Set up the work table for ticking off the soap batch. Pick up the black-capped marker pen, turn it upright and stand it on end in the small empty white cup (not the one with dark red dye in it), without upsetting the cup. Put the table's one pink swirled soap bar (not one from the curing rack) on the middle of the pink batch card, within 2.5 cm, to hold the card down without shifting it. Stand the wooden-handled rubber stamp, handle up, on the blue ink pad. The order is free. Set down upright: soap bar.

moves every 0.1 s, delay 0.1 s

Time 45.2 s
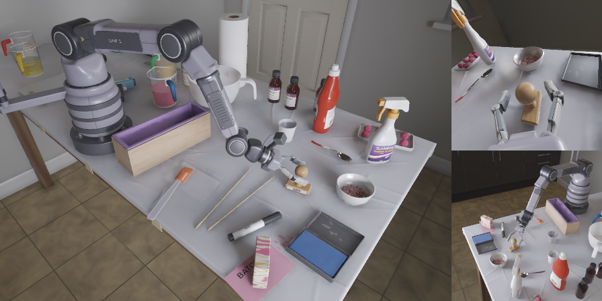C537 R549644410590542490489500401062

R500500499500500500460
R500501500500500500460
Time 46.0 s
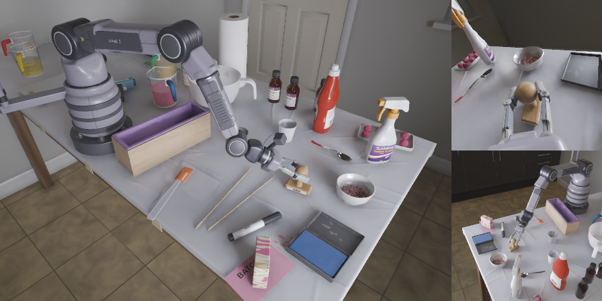C537 R549644410590542490489500401033

R501481491500501500500
R501479478500504500500
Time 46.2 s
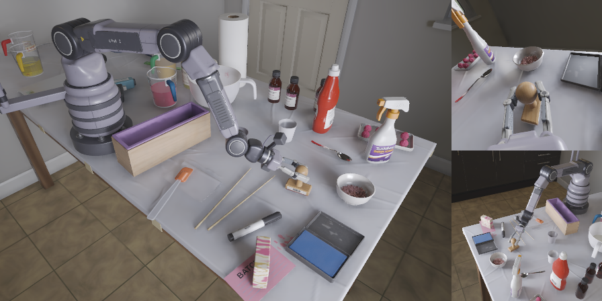C537 R549641409590542490489500401033

R500483465500506500500
R501487455500509500500
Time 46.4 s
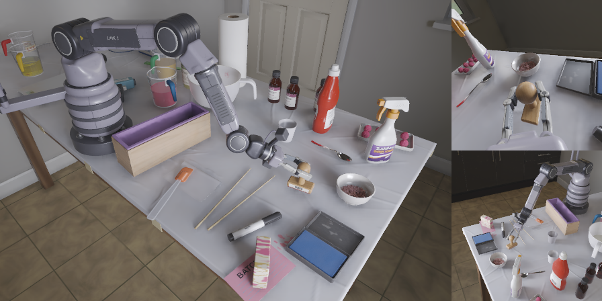C537 R549637403590542487485500401033

R501491451500511500500
R501494449500511500500
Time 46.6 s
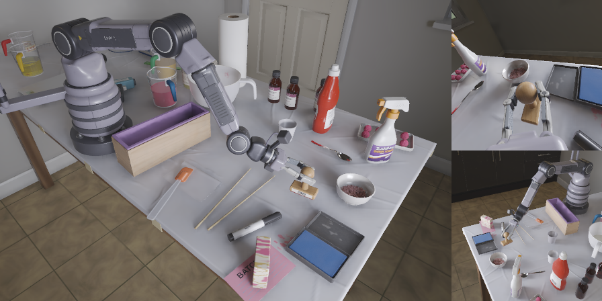C537 R549634393588542480478500402033

R501496449500511500500
R501498451500511500500
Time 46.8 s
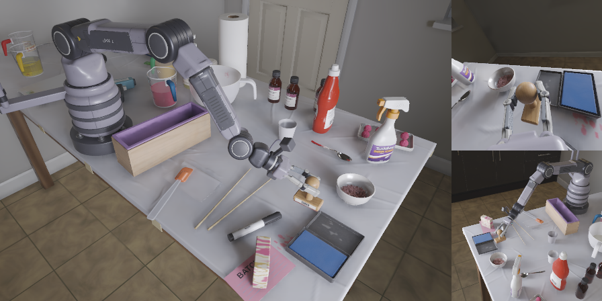C537 R550633382587542473471500404033

R500499453500510500500
R500501458500509500500
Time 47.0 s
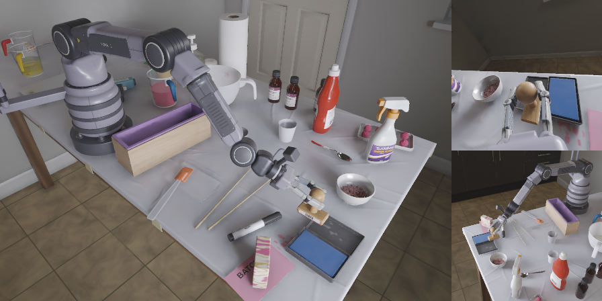C537 R550633371584542467463500407033

R501504464500507500500
R501509473500505500500
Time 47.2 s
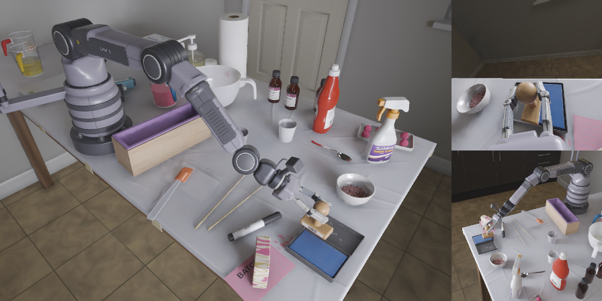C537 R550633363582543462457500409033

R500512481499503500500
R500509491
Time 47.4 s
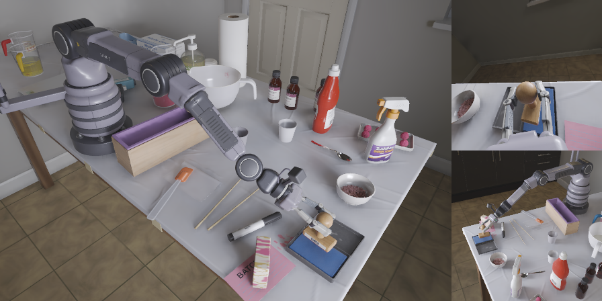C537 R550635357581543459455500411033

hold
hold
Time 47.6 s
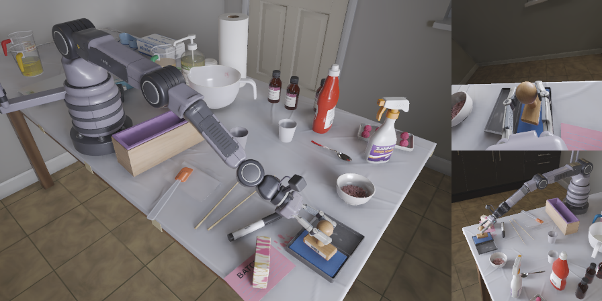C537 R550637356580542458454500411033

hold
R500503500
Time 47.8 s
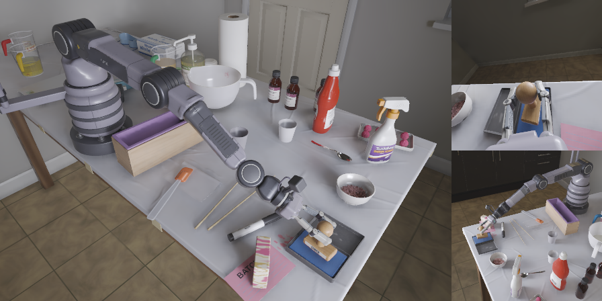C537 R550637356580542458454500411033

R500506500
R500507500
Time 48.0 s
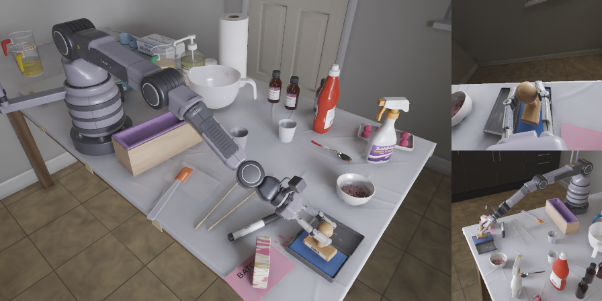C537 R550638356580542458454500411033

R500505501
R500503501
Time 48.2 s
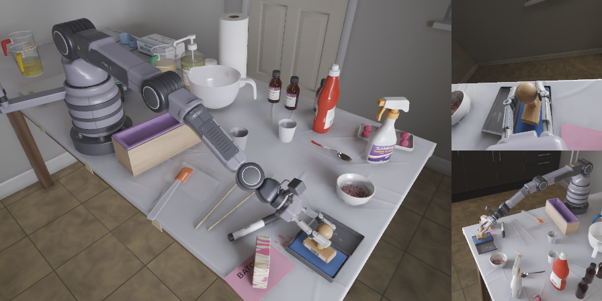C537 R550639356580542458454500411033

R500501500501500500524
hold
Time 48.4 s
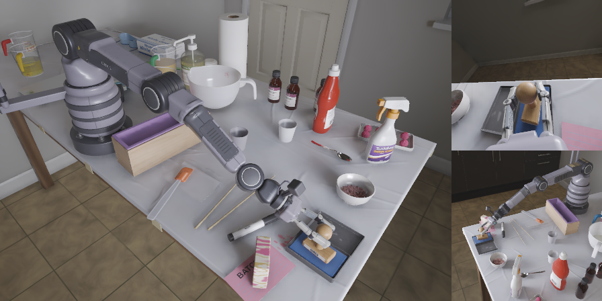C537 R550640356580542459454500411033

hold
R500501500
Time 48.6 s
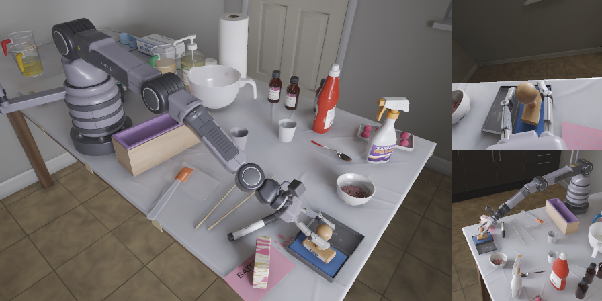C537 R550640356580543459454500411044

hold
hold
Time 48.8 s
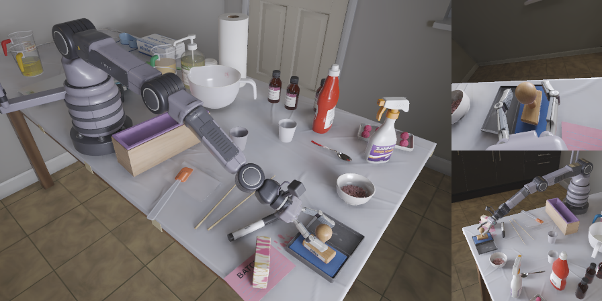C537 R550640356580543459454500411057

hold
hold
R496492503
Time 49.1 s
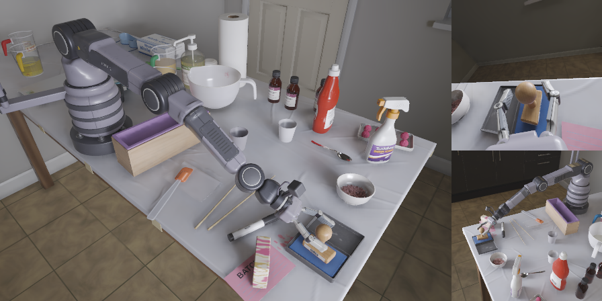C537 R550640356580543459454500411057

R491485505
R485478507499499500500
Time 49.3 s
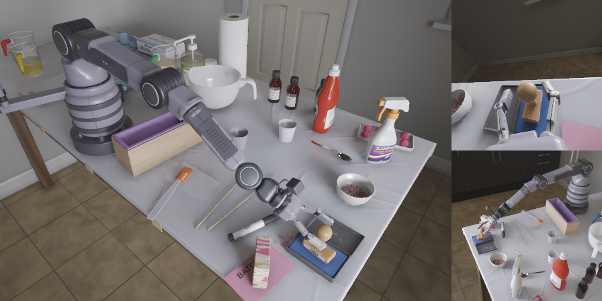C537 R549638357581543459454501411057

R478472510500496501500
R473469512500492501500
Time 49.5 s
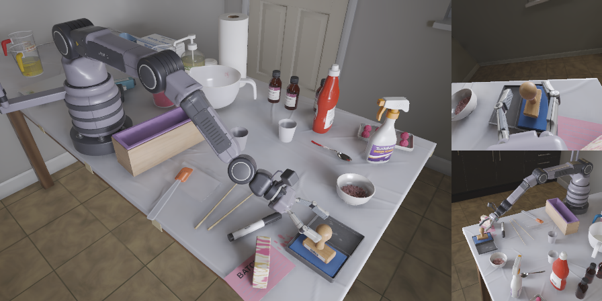C537 R545633359581542460455500410057

R471478513500486502500
R470490512500482503481
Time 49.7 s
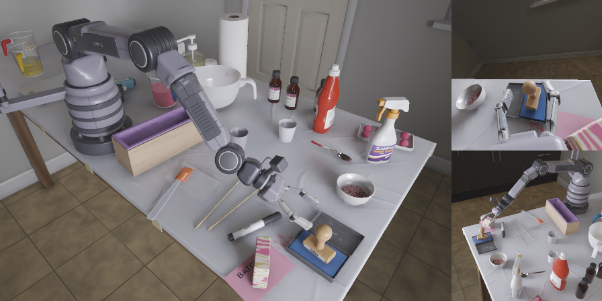C537 R537626362584543468465499406057

R470499511500480503500
R470505510501480503500
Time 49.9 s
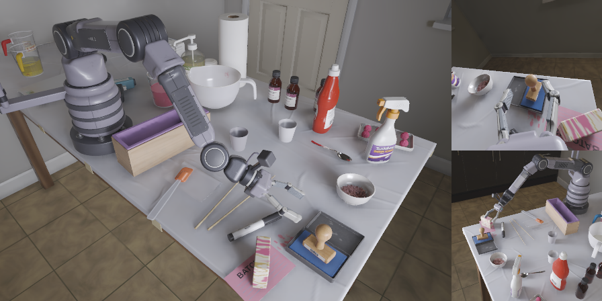C537 R532625363586545477475498403055

R470509510501480503500
R471513509500480503500
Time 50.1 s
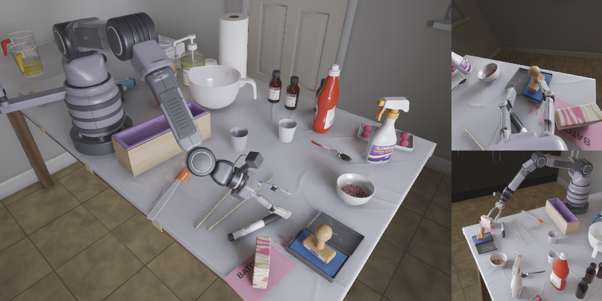C537 R524626366588547493493498400038

R472516508500481503500
R474518508500481503500
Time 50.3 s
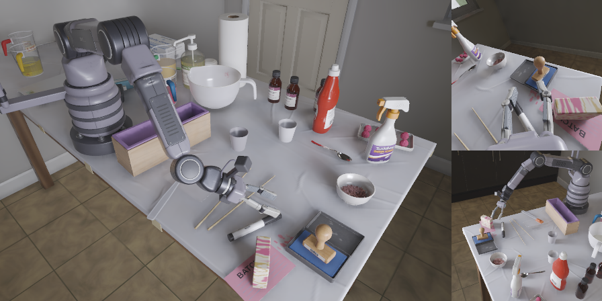C537 R518630368587549506508498400038

R477521508500480503500
R482525507500481503500
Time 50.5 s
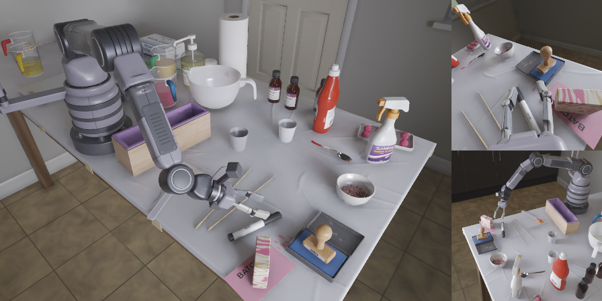C537 R514633369585550515519498402038

R488528507500481503500
R493530506500483502500
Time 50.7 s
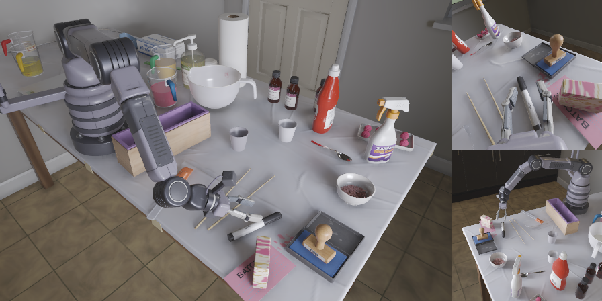C537 R511639371581552527532499405038

R499529505500488502500
R502523504500493501500
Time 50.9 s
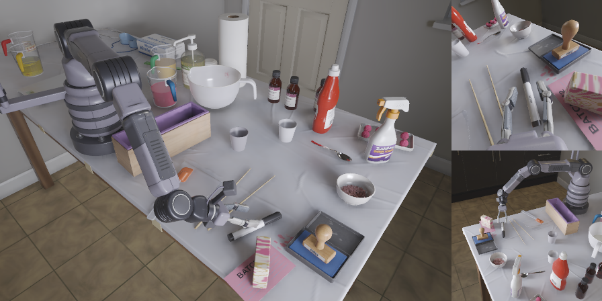C537 R510647372575554538545500411038

R502512502
hold
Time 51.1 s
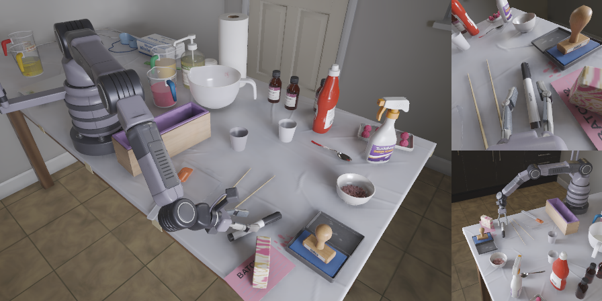C537 R510650373574554540547500412038

hold
hold
hold
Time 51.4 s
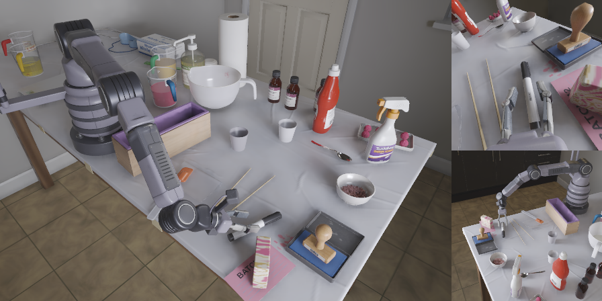C537 R510650373574554539547500412038

R501501500
R502503500
R502505501
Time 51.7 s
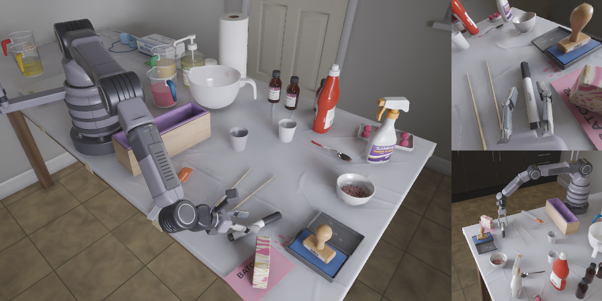C537 R510650373574554539547500412038

R501505502
R501506501
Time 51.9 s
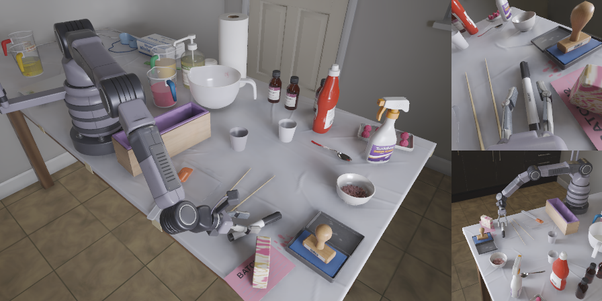C537 R511651373574554539547500412038

R502506501
R502505501
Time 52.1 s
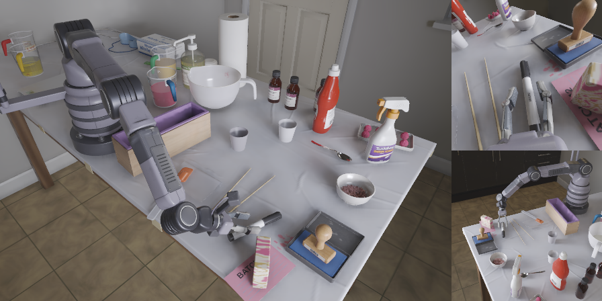C537 R511653373574554539547500412038

R501505500
R500506500
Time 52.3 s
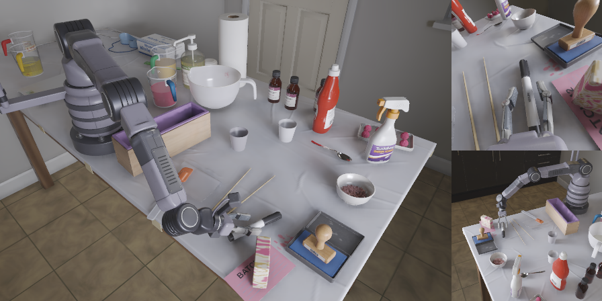C537 R511653373574554539547500412038

R499506500
R500506500
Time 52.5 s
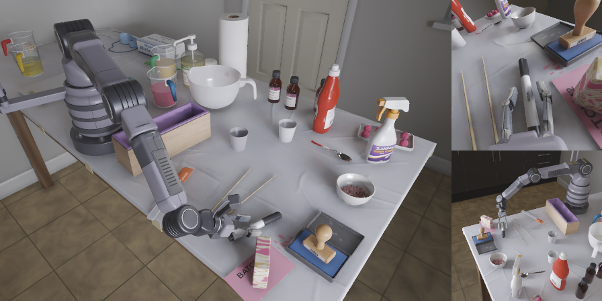C537 R511655373574554539547500412038

R500506500
R500506500500500500463
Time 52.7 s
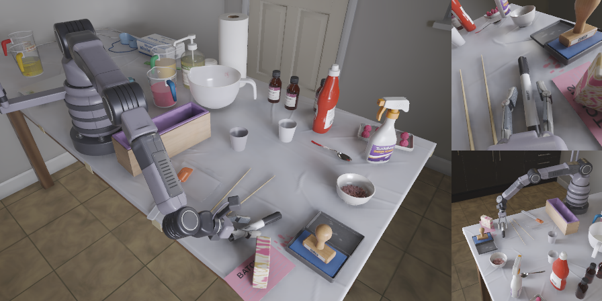C537 R511656373574554539547500412038

R500500500
hold
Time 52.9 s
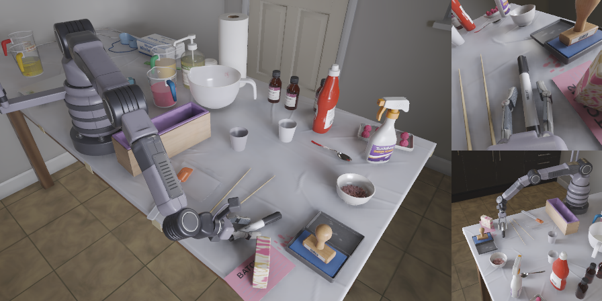C537 R511656373575554540547500412038

hold
hold
